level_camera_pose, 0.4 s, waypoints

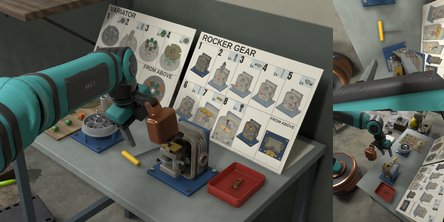R -65 614 979, 21 93 28, 61 -35 71, 64. Camera 756, 0 49 87, 100 0 0
R484653495521593528561465571064

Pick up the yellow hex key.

R477662504538586535487467594083
